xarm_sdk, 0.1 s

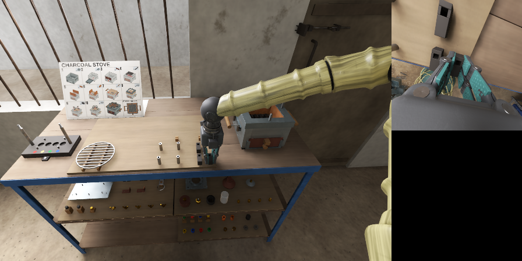R 655 -152 37, 0 0 -100, -7 -100 0, 18. Base. Head -9 39. Camera 135 -13 618, 76 -12 -64, -15 -99 0
arm.set_servo_cartesian([654.8, -152.3, 36.6, -179.9, -0.1, -4.2])
arm.set_gripper_position(134)
base.move(0.0, 0.0, 0.0)
head.move(-8.7, 39.5)

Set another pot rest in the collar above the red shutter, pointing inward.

arm.set_servo_cartesian([655.0, -152.0, 40.5, -179.9, -0.2, -4.2])
arm.set_gripper_position(0)
head.move(-8.5, 39.5)
